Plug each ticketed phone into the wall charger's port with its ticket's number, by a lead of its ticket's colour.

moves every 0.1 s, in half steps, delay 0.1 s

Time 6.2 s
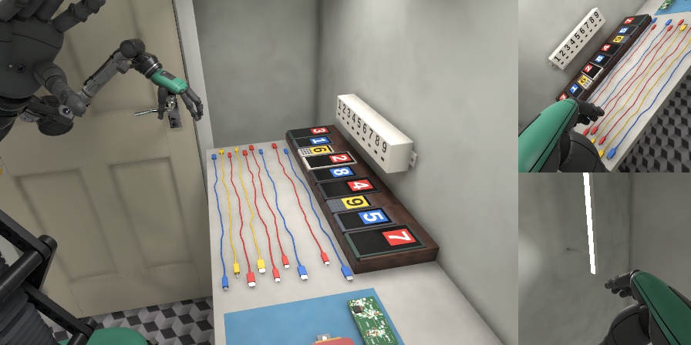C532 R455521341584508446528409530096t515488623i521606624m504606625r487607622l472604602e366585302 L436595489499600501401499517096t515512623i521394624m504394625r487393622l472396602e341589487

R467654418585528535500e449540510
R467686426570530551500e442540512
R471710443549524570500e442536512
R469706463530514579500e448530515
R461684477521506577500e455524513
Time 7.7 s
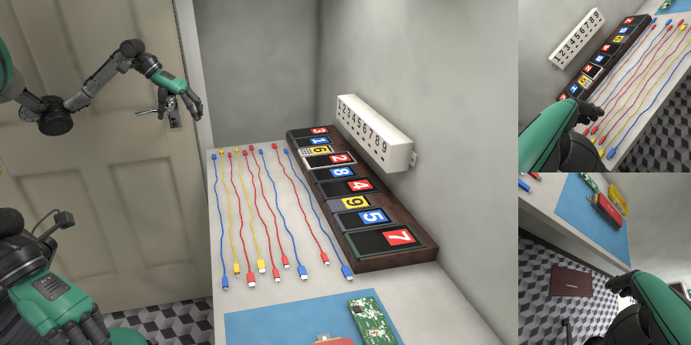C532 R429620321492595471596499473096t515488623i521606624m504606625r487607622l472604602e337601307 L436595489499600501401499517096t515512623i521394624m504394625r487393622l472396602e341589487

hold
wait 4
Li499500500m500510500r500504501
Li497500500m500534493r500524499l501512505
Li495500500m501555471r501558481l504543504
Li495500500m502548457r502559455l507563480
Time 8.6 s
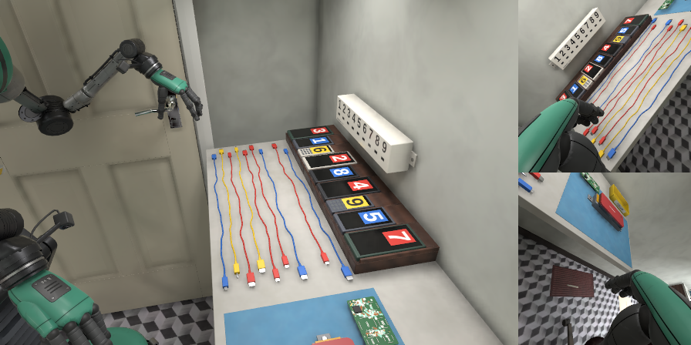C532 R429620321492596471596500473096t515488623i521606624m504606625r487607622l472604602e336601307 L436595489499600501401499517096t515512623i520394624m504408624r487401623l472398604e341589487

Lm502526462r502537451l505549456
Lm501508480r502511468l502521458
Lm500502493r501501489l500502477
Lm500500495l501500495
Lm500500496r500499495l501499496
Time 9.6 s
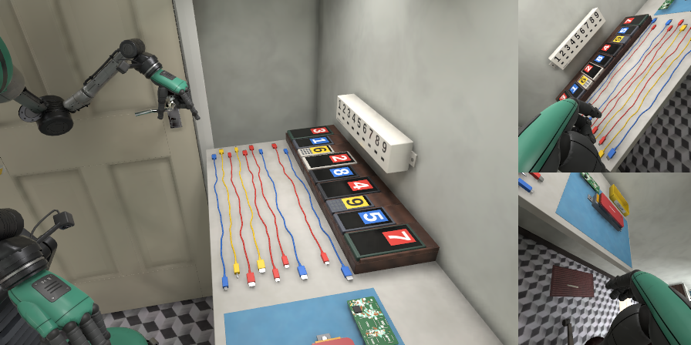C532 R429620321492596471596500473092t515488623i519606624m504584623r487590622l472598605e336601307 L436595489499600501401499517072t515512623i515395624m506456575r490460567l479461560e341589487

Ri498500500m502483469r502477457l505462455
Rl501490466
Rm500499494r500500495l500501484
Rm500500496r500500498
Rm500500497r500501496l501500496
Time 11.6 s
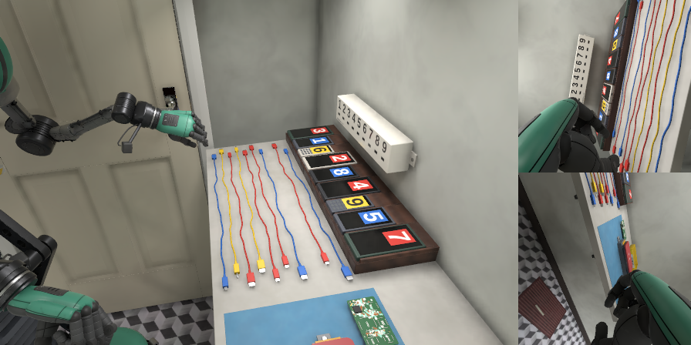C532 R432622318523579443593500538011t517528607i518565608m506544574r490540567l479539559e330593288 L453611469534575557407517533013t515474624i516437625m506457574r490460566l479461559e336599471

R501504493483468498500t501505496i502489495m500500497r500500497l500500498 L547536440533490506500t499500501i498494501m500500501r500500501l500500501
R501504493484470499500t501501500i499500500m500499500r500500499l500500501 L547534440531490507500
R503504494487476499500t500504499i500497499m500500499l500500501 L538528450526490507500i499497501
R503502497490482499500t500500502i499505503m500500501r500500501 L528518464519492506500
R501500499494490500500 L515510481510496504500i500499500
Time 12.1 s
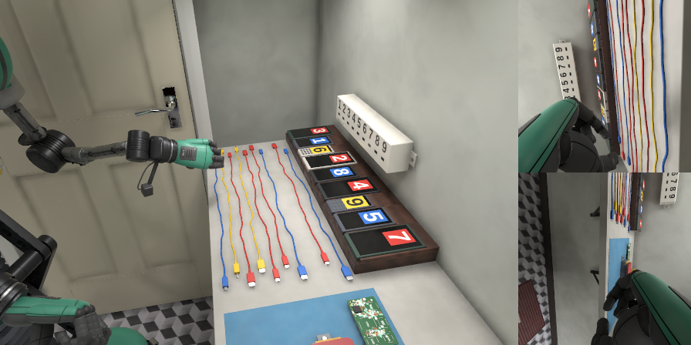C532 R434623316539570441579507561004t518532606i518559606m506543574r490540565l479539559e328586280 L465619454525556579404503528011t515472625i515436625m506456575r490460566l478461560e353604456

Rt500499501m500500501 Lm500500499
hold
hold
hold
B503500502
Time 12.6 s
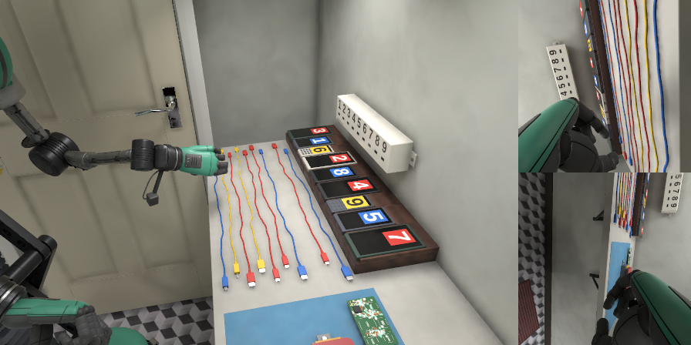C532 R434623316542569441576509564005t518532607i518562608m506543574r490540566l479539560e328585279 L466620452522553582404500526012t515472625i515435625m506456574r490460566l478461560e356604453

B508501506
B513502510
B518503513
B523503517
B528504520
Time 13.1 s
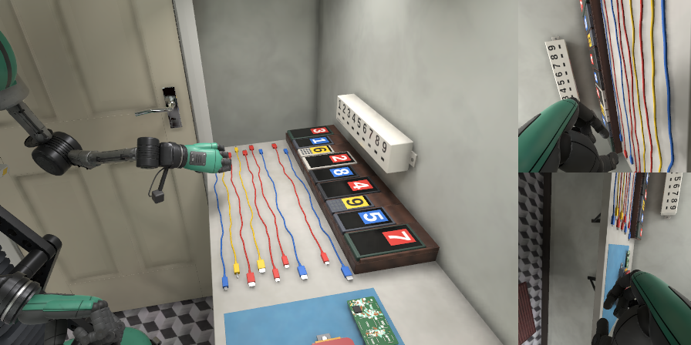C532 R440623319543569442575509566005t518532607i518562608m506543574r490540566l479539560e335585279 L469620455521553582403500524012t515472625i515435625m506456574r490460566l478461560e359604453

B531505523
B534506526
B537506528
B541507530
B543507532
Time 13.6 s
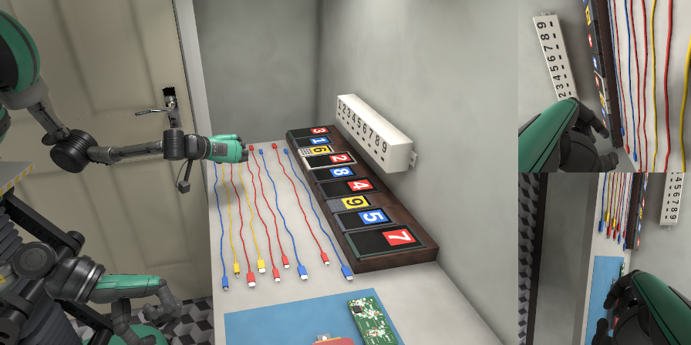C532 R463623329548569446569509572005t518532607i518562608m506543574r490540566l479539560e362585280 L480620468513553584401500515012t515472625i515435625m506456574r490460566l478461560e370604456

B544507533
B545507534
B545508534
B545508533
B544508532
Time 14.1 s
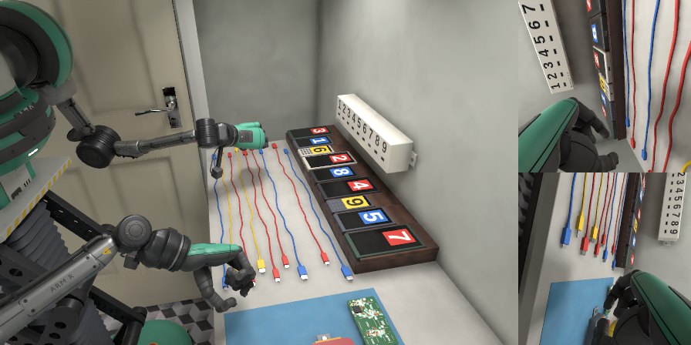C532 R493623347555569452559509580005t518532607i518562608m506543574r490540566l479539560e399585286 L493620487503553585400500503012t515472625i515435625m506456574r490460566l478461560e385604461

B542507532
B540507531
B538506528
B535505525
B531505523
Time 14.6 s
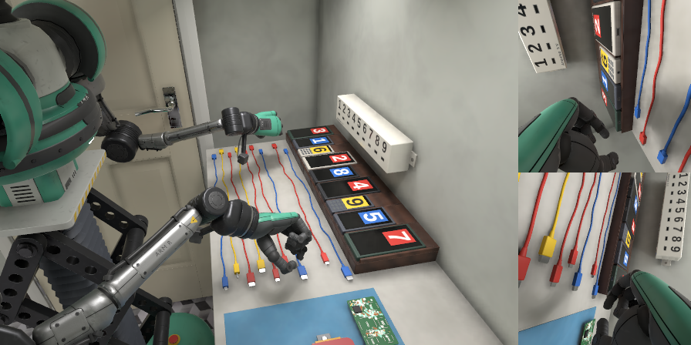C532 R519623367560569459550509586005t518532607i518562608m506543574r490540566l479539560e432585296 L503621506493553584400500492012t515472625i515435625m506456574r490460566l478461560e399604468

B526505521
B522504517
B517502513
B513501509
B508501506
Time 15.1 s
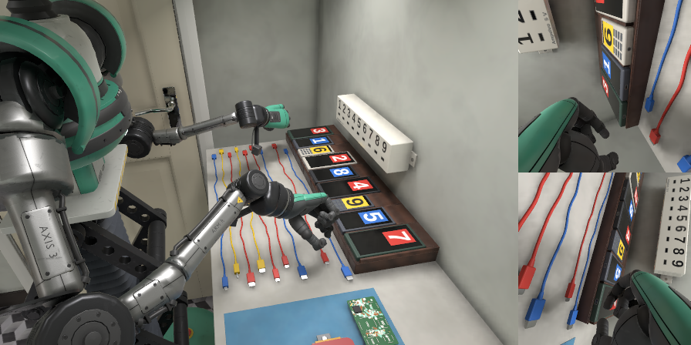C532 R534623381562569463543509590005t518532607i518562608m506543574r490540566l479539560e452585303 L507621518487553584401500484012t515472625i515435625m506456574r490460566l478461560e406604473

hold
hold
hold
hold
hold
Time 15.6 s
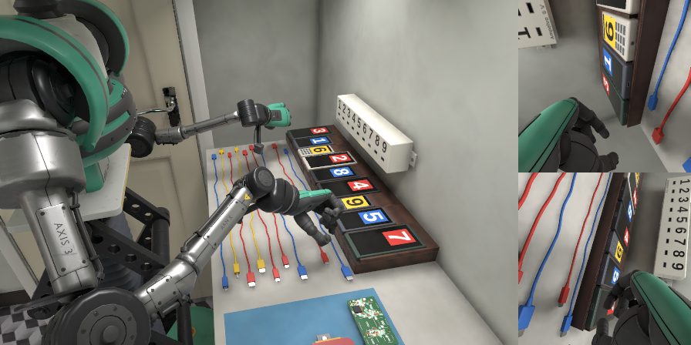C532 R535623383563569464542509590005t518532607i518562608m506543574r490540566l479539560e455585305 L508620520486553584401500483012t515472625i515435625m506456574r490460566l478461560e407604474

hold
R500518500
R497536500
R496546499500498500500
R497548497
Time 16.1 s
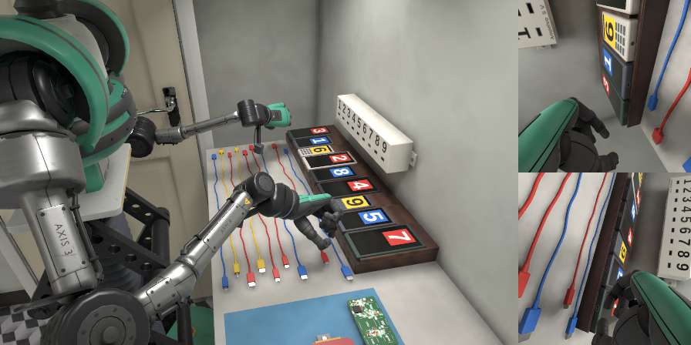C532 R536627383563569464542509590005t518532607i518562608m506543574r490540566l479539560e454586305 L508621520486553584401500483012t515472625i515435625m506456574r490460566l478461560e407604474

R499548499500498500500
R499542501
R497534500
R499524499
R500514500
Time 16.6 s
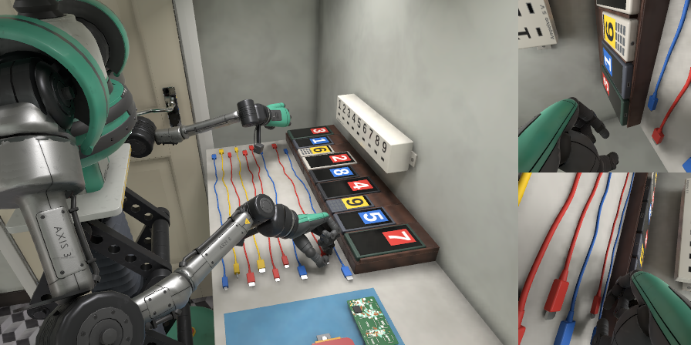C532 R535638383563569464541509591005t518532607i518562608m506543574r490540566l479539560e451589307 L508621520486553584401500483012t515472625i515435625m506456574r490460566l478461560e407604474

R497504500
R493500499
R489498498
R490498499
R496496499
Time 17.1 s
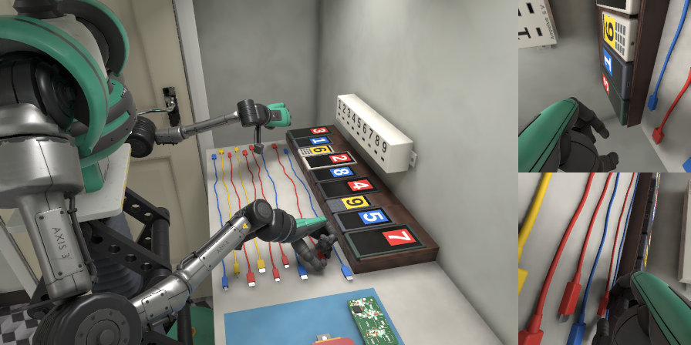C532 R534640382563569465541509591006t517532607i518562608m506543574r490540566l479539560e450589307 L508621520486553584401500483012t515472625i515435625m506456574r490460566l478461560e407604474

R503480500501504501500
R509462502503508503500
R506466505509518505500
R500480506513528507500
R497490506516532506500
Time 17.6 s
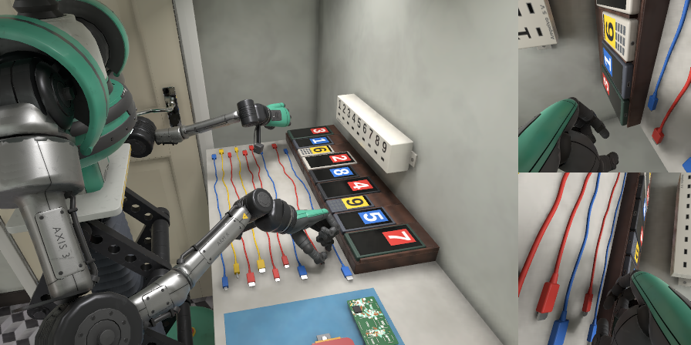C532 R534635383559571463547507588006t518532607i518562608m506543574r490540566l479539560e451590307 L508620520486553584401500483012t515472625i515435625m506456574r490460566l478461560e407604474

R497492506517534508500
R497492506516534509500
R496494504516532509500
R496494504516532509500
R496494504514534508500
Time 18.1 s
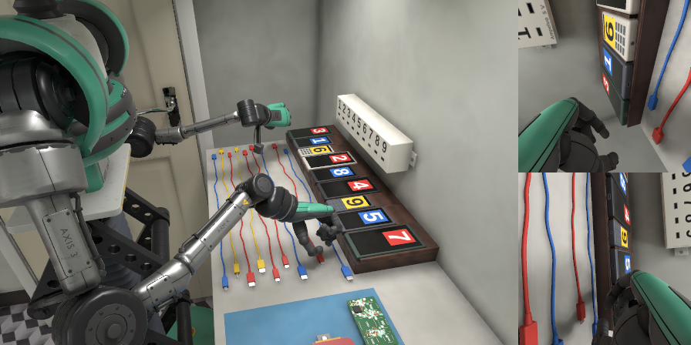C532 R533633384541581459571499570006t518532607i518562608m506543574r490540566l479539560e448596316 L508620520486553584401500483012t515472625i515435625m506456574r490460566l478461560e407604474

R499492504514534508500
R499492504516532509500
R497492503517532508500
R497494503516534506500
R497494503514534508500e500510533
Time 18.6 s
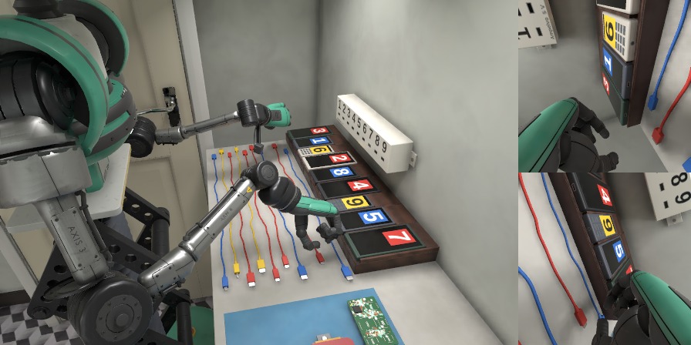C532 R531631385522590463589496545006t518532607i518562608m506543574r490540566l479539560e446601326 L508621520486553584401500483012t515472625i515435625m506456574r490460566l478461560e407604474

R497494503514532508500
R497494503513526507500
R499496501510520507500
R499498501504512504500
hold
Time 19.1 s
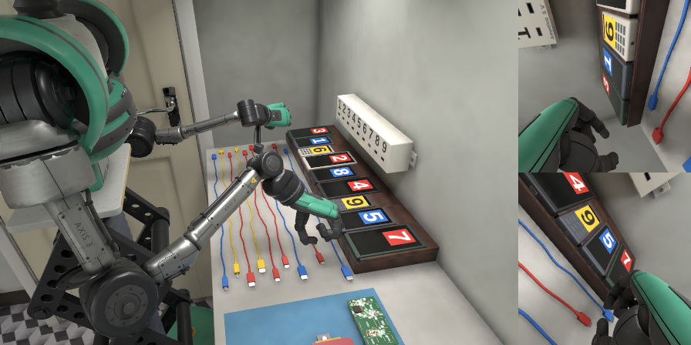C532 R530630386507595471598499520006t518532607i518562608m506543574r490540566l479539560e446603333 L508621520486553584401500483012t515472625i515435625m506456574r490460566l478461560e407604474

hold
hold
R499506501509498502500 L497524500500498500500
R499516504519496504500 L497548500
R499524507526494505500 L496562499499496501500
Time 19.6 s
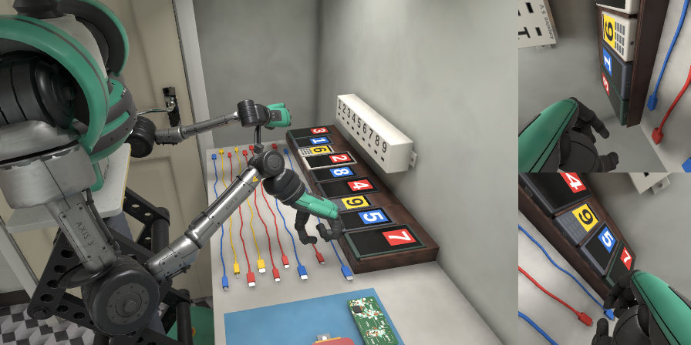C532 R530631386506596474598499519006t518532607i518562608m506543574r490540566l479539560e445603334 L508622520486553583401500483012t515472625i515435625m506456574r490460566l478461560e407604474

R499530507530494506500 L496564499
R499532507530494506500 L497558500500498500500
R499530504524496506500 L497548500501498501500
R497526503516498504500 L499536499
R497524500507498501500 L499524499
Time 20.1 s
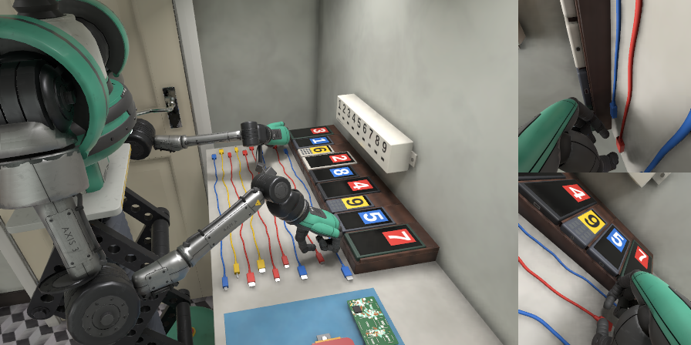C532 R530639389502600498597499523006t518532607i518562608m506543574r490540566l479539560e440603330 L506638520483553583402499480012t515472625i515435625m506456574r490460566l478461560e407605471

R496518499 L499512501
R493512499
hold
hold
L500504500t502499499
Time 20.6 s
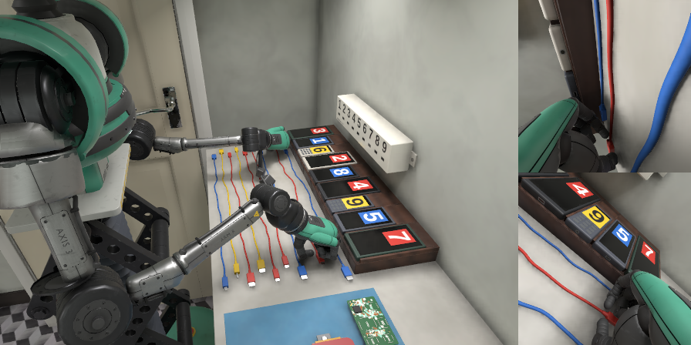C532 R529642389502600501597498524006t518532606i518562608m506543574r490540566l479539560e438603329 L506641520483552583402499480012t514472625i515435625m506456574r490460566l478461560e407605471

Ri499501500
Rt500503500i500498500 Lt502496500i501502500
Rt500505500i500495500 Lt501496500i500505500
hold
Ri501496500 Lt501495500i501506500
Ri501496501 Li501507499
Rt500501500i500496501 Lt501496500i501508499
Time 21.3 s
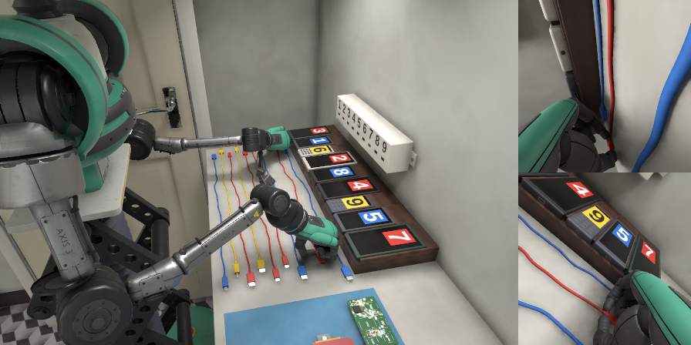C532 R529642389502600501597498524000t518536606i518558607m506543574r490540566l479539560e438603329 L506640520483552583402500480007t514468624i515437626m506456574r490460566l478461560e407605471

Rt500502500i500496501 Lt500495500i501509499
Rt500503500i500495500 Lt501491497i502512496m500500499r500500499l501500499
Rt501503498i501496498m500500499r500500499l500500499 Lt503482493i504520492m500500497r500500497l501500497
Rt501510494i502490494m500500497r500500497l500500497 Lt503475489i505528487
Rl501500497 Lm500500497r500500497l501500497
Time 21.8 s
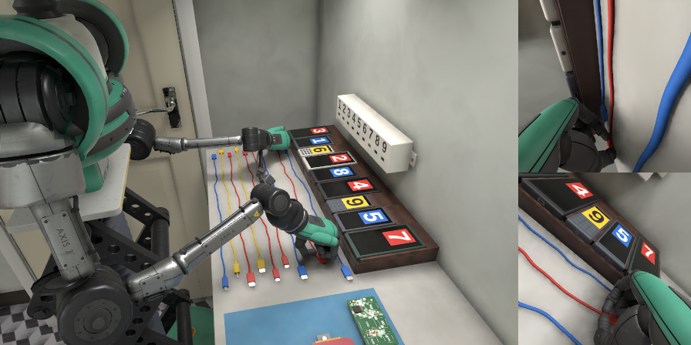C532 R529642389502600501597498524000t518538607i519554608m506543574r490540566l479539560e438603329 L507640520483552584402500480002t515465624i515439626m506456573r490460565l479461559e407605471

Rt500508496i501491496m500500497r500500497 Lm500500497r500500497l501500497
Rt500504498i500495498m500500497r500500497l501501498 Lt503478491m500500497r500500497
Rt500503499i500496499r500501498l500501498 Lt504478491m500500497r500500497l500500498
Ri501496498 Lm500500497r500500497l500500498
R500502500 L497506500
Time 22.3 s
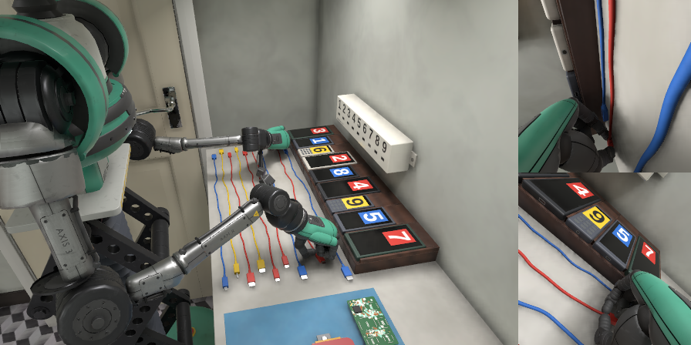C532 R529642389502600501597498524000t517538606i519553608m506543569r490540561l479540555e438603329 L507640520483552584402500480001t514464624i517439626m506456568r490460561l479461555e407605471

R500488500499498501500 L499494499m500500497r500499498l500499498
R502468504500494500500 L501476499497502506500
R500444511500482500500m500500501r500500501l500500501 L504454496498506514500t504481493i503525490m500500497r500499498
R498428517499472499500 L505438491495512523500t503488496i501517494m500499498l500499499
R496420531499466499500 L512432478495518526500t503491497i502514495r499499499
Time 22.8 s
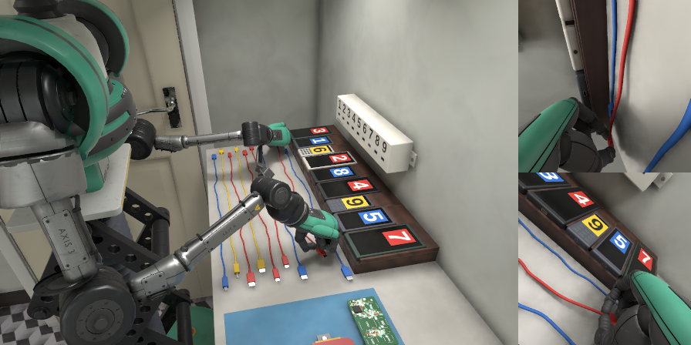C532 R529638390501600501596498528000t517538606i519553608m506543569r490541561l479540555e440603328 L507637520483553583402497481001t514464624i517439626m506456564r490460558l479460552e408604472

R493420548497466500500 L518434465495526523500t502489497l500499499
R491422560497466500500 L526438454494532516500r500498499
R489424568497464497500 L531444449493534510500i501512496
R487436570497464497500 L532448445495536506500
R487454573497464497500 L532450445496536504500
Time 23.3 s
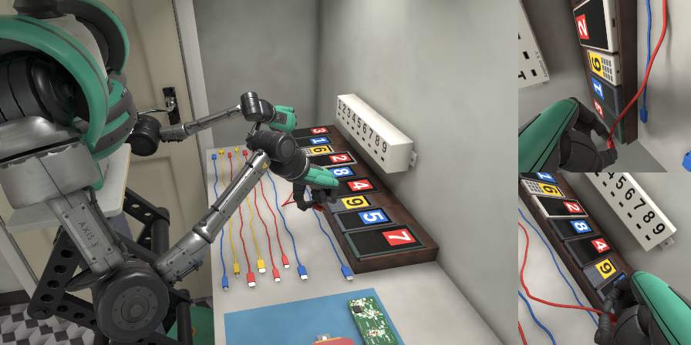C532 R527615403503600499581498559000t517538606i519553608m506543570r490541562l478540556e454600330 L513619510493554584403477507004t516467625i516441626m506455563r490458556l478458551e412603475

R487478573497464497500 L532450445494536503500t501484494i502514495r499499500
R487502573498464496500 L533452446494536503500t501482494i503517494
R487528573498466496500 L532456448494536503500t502480492i504519492
R489546571499466499500 L529458451494536500500t502478491i504522491
R491552560501464501500 L528462452494536500500t503476490i504525489
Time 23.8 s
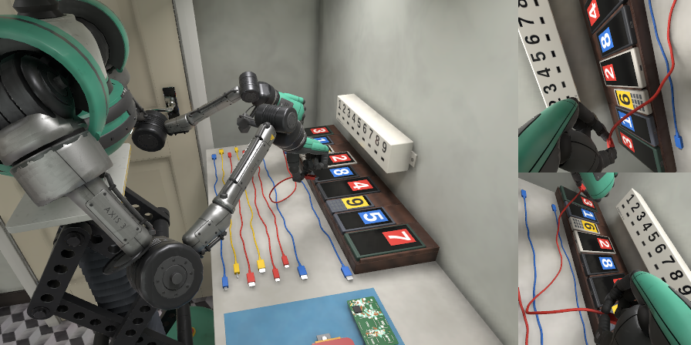C532 R524612422507600497558498582000t517538606i519553608m506543570r490541562l478540556e463597340 L523606495519558579412475540003t515466624i516440626m506455563r490457556l478458551e417601478

R493552546503464503500 L526466454494536500500t503475490i503526489
R498550531506466505500 L524470457494536497500
R502544518509466508500 L521474460494536495500
R505538510509466511500 L518480462493536493500
R506534505509468511500 L517484467493534493500
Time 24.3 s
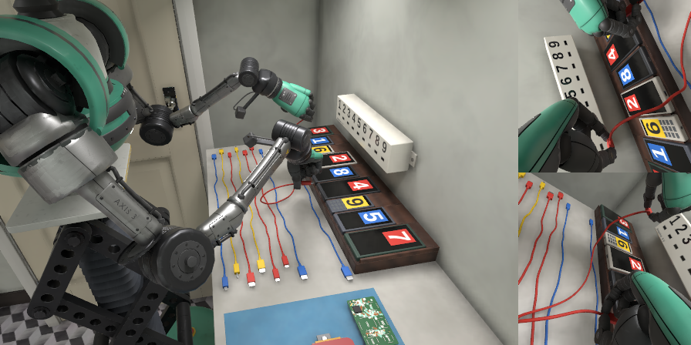C532 R522625434504600501528498596000t517538606i519553608m506543570r490541562l478540556e467596344 L530598482544561566430478568003t515466624i516441626m506455563r490457556l478458551e421598482

R507532501510468512500 L516490471493534490500
R507528495509470514500 L513494474493534490500
R505522494508474512500 L510500477492534488500
R506514497506480508500 L512502478492534488500
R503508497 L516508480492534488500t503477491i504523490e496494516
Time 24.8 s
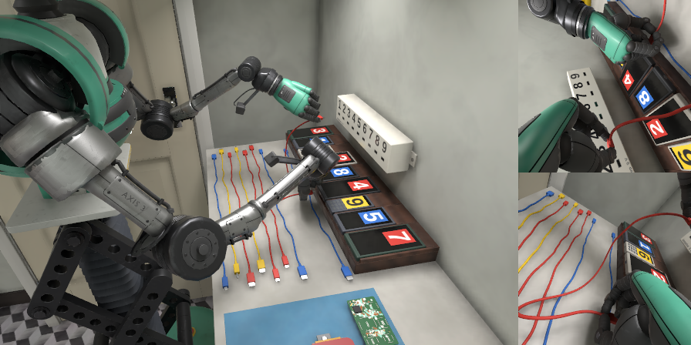C532 R524633435492599508501492600000t517538606i519553608m506543570r490541562l478540556e472593348 L535595473567560544453488588003t515466624i516441626m506455563r490457556l478458551e419597487

R501502499501498501500 L525510482492534488500t503479492i504521491e508492512
L539516487493530490500t503481493i503519493e521488506
L549522491494526492500t502484495i500516494r500500499
L552524497497516494500t503488496i497512495
L547524502t504485495i501515494
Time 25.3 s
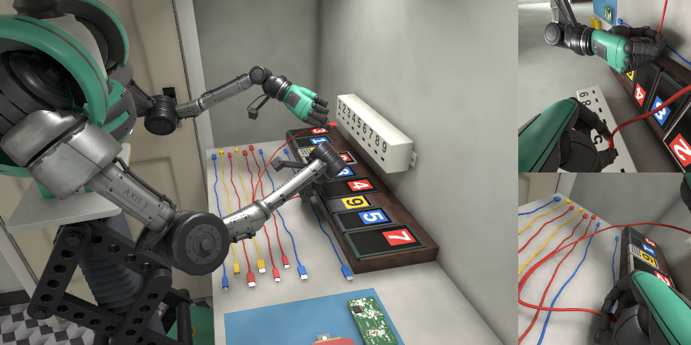C532 R524634434490599510497490599000t517538606i519553608m506543570r490541562l478540556e472592349 L544599468581555519479498598003t514466624i517441626m506455563r490457556l478458551e423594489

L527514503500502500500t504482494i503517494
Lt503480493i503519493
Lt502482494i503517494
Lt501488496i502512496
hold
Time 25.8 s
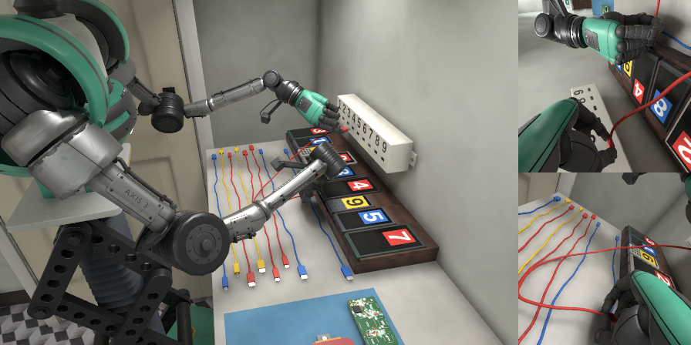C532 R524634434489599510497490599000t517538606i519553608m506543570r490541562l478540556e472592349 L550602468582554516482498598003t516465624i515440626m506455563r490457556l478458551e428592488

hold
Lt501490497i502511497
Lt500491497i501510497
Li501509497
Lt500492498r500500501
Lt501492498i501508498m500500501l500500501
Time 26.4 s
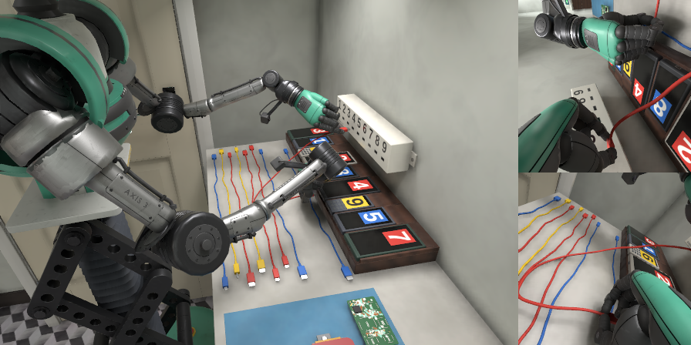C532 R524634434489599510497490599000t517538606i519553608m506543570r490541562l478540556e472592349 L550602468582554516482498598004t515466624i515440626m506455563r490457556l478458551e428592488

hold
Lt501492498i501507498m500501502r500501501
Ll501501501
R500498500 Lt500493498r500501501
R507492501500500503500 L507498501497504500500m500500501
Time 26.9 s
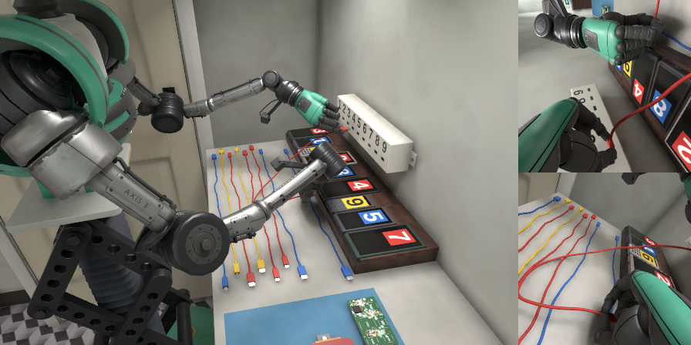C532 R524634434489599510497490599000t517538606i519553608m506543570r490541562l478540556e472592349 L550602468582554516482498598004t515466624i515440626m506456564r490458557l478459552e428592488

R514488499499502504500 L514498499493506502500r500500501l500500501
R513492498499502504500 L511496500
R508500497 L504494501
R501508501 L500496506
R499512504e506496500 L499498507
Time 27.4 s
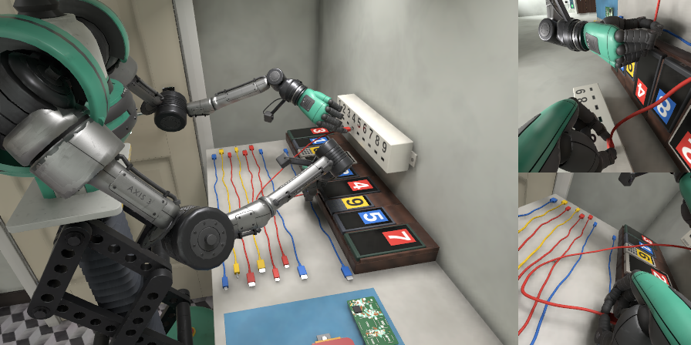C532 R527633434487599509498490600000t517538606i519553608m506543570r490541562l478540556e474590350 L552602468582556512485501599004t515466624i515439626m507456565r490458558l478459553e430591488

R499508507e510494495 L500502506
R502500504e510494495
R503492500e507496495 L503502497
R503486494 L504500493
R501490493 L503498494
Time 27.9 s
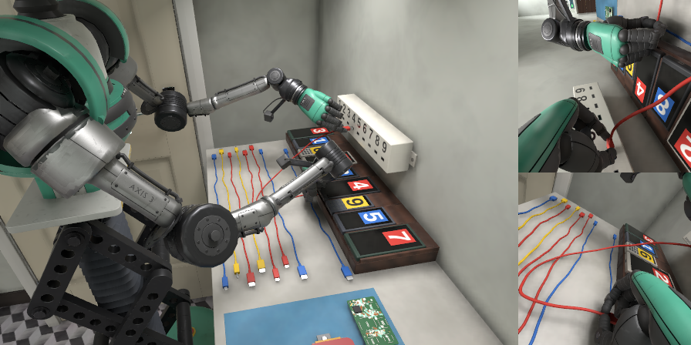C532 R527634435487599509498490600000t517538606i519553608m506543570r490541562l478540556e476589349 L553602469582556512485501599003t515466624i515439626m507456565r490458558l478459553e431591489

R503498494 L503496497500502500500
R503508500 L504496501
R500512506t501505498i501495497 L506500503500502500500
R499508507 L506500503500504500500i501508498m500500501
R502502507t501506497i501493496m500500499r500501499l501500499 L506500503t500492497i502509497m500499500
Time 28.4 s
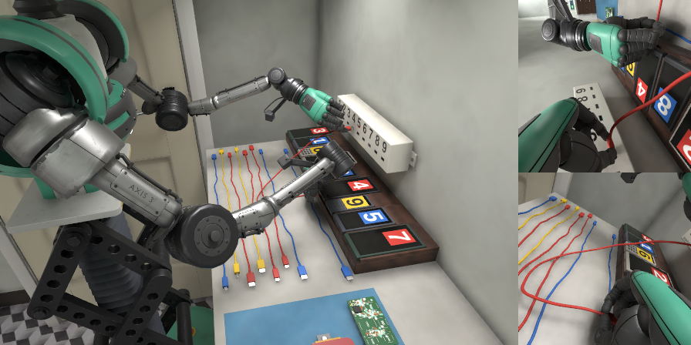C532 R527634435487599509498490600000t517538606i519553608m506543570r490541562l478540556e476589349 L553602469582556511486501599003t516466624i515440626m507456565r490458558l478459553e432591488

R507498504i501494497 L507502504500504500500t500490497i502511497m500499499r500499499l501499499
R513496501t500503498i500496497 L507504504t500489497i502512496m500499498r500499498
R518496501 Lt500488497i502513496m500500498l500499498
R523496499 L506500503t500487496i502514495
R528498499 Lr500500499
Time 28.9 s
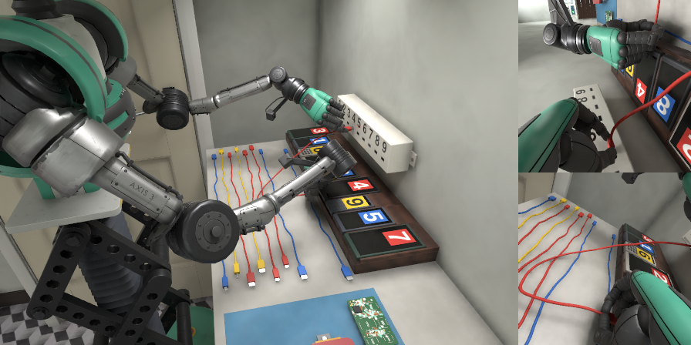C532 R528634436487599509497490599000t518538606i519553608m506543569r490541561l479540555e477588351 L553602469583556509489501599003t516466624i516440626m507455564r490457557l478458552e433590489

R532498497t500505498i501495497m500500501r500500501l500499501 Lt500489496i501512496
R532498497 Lt500493498i500508498
R531498496t500507498i501494497m500501500r499500500 Lt501494498i501507498m500500501r500500501l501500501
R520500496l500501499 Li501507498l501501502
R508502494t500508497i501493496m500500499r500500498 Lm500500502r500501502
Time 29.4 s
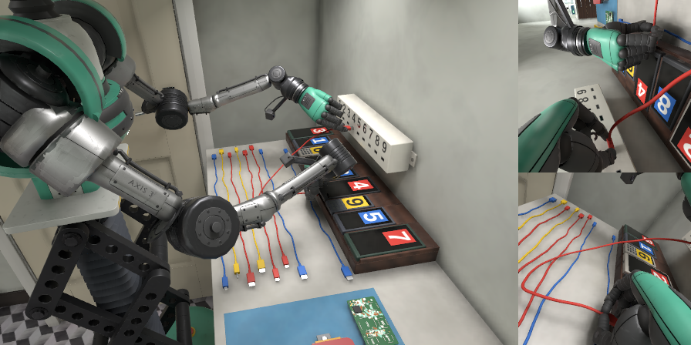C532 R528633436486599509497490599000t519538605i519553608m506543569r490541562l479539556e478588352 L553601469583555509489501599004t515466624i515440626m507455563r490457556l478458551e433590489

L509504502500500500500t500492498
R508502497t500508496i502491494m500500498l500500499 L507504501t500491498i501509498
Lt500490497i502510497m500500499r500499499l500500499
Rt500510495i502490493r500501499l500500499 L507502501t500489497i502512496r500499498l500499499
Rt500509496i502491494m500500499 Lt500488496i502513495m500500498
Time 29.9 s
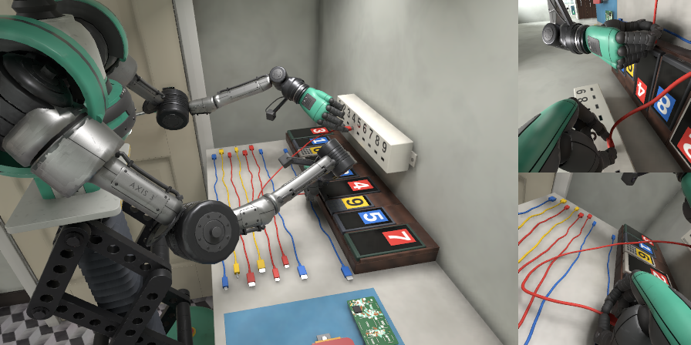C532 R528633435487599509497490599000t518538606i519553609m506544567r490541560l478540554e477588350 L553602469583555509489502599004t516466624i516440626m507455565r490458558l479459553e433590489

Lt500486496i502514495l500499499
Lt501481493i503519493
Lt501475490i504525490
Rt501510495i502489493r500500499l501500499 Li504525489
L509502502500502500500t502475490
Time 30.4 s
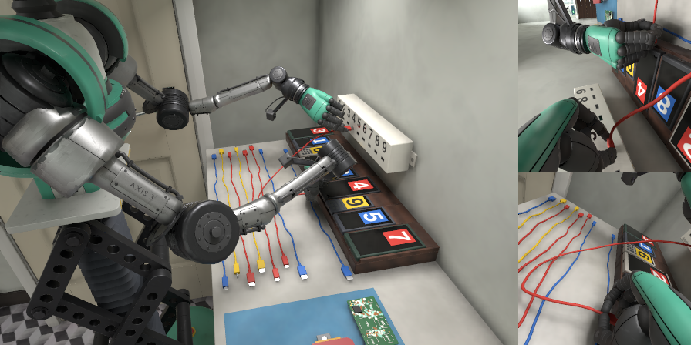C532 R528633435487599509498490599000t518539606i519553609m506544566r490542559l478540554e477588350 L554602469583555509489502599003t515465624i516440626m507455563r490457557l478458551e433590489

Rt500511494i502488492m500500499 L510502504500504500500
L511502502
Rt501512493i503487491m500501498r499501499l500501499 L514502502
L514502502
Rt501514492i502486490r500501498l500501499 L514502502
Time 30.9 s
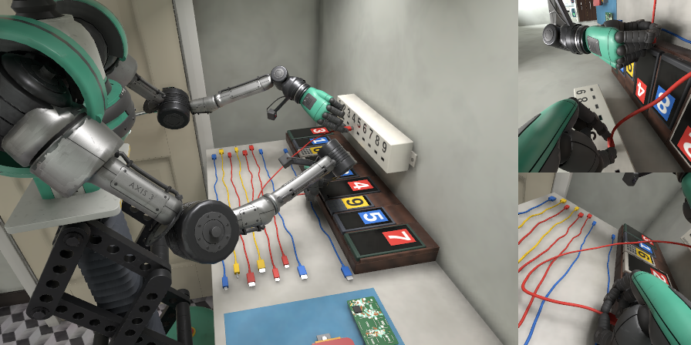C532 R528633435487599509498490599000t518539606i520553609m506544565r490542558l479541553e477588350 L554602469583555507491502600002t516465624i518441626m507455563r490457556l478458551e433589489

hold
hold
hold
L513504504t503467484i504532483
L516504504t504465483i505534482
L517504505r499500499
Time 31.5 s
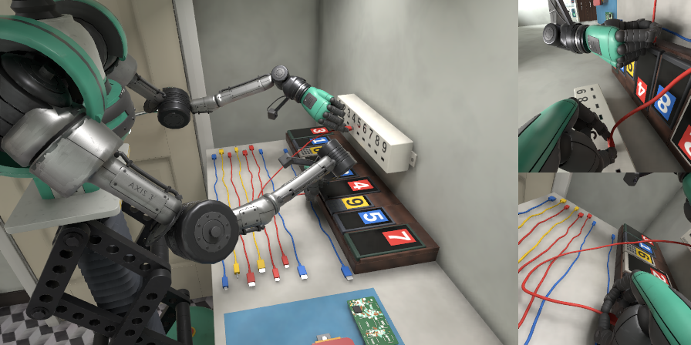C532 R528633435487599509498490599000t518539606i520553609m506545564r490543557l478542552e477588350 L554602469583555507491502600002t516465624i517441626m507455563r490457556l478458551e434589489

Rm500500499l500500499 L520504505i506534481
L519504504
L519504506
L520504508
L522504509
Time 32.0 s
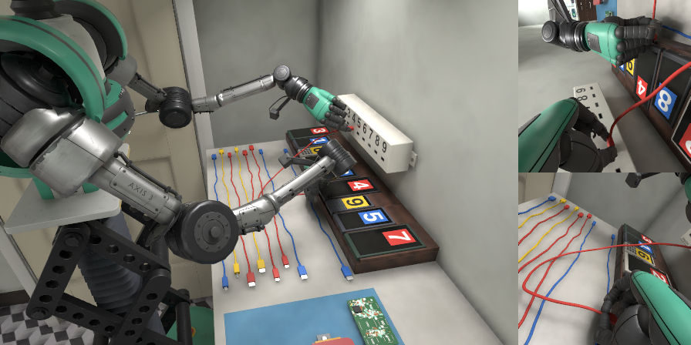C532 R528633435487599509498490599000t518539606i520553609m506545563r490543556l478542551e477588350 L556602469583555507491502600002t517464624i516440626m507455563r489457556l478458551e435588488

L524506509
hold
hold
L514504505
L510504504
